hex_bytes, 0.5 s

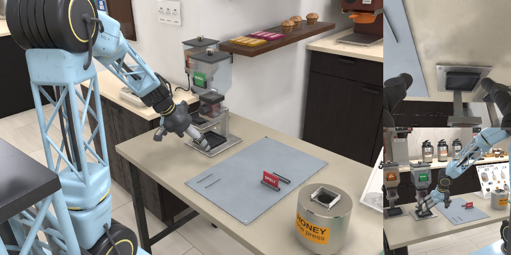R -37 604 1049, 38 86 34, -66 -1 75, 117, tips 0 -71 176, 30 124 157, 0 69 178, -30 124 157. Base. Camera 697, -3 47 88, 100 6 0

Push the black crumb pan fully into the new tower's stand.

80480C7E48008008003B8800800800800800800800800800800800800800800800
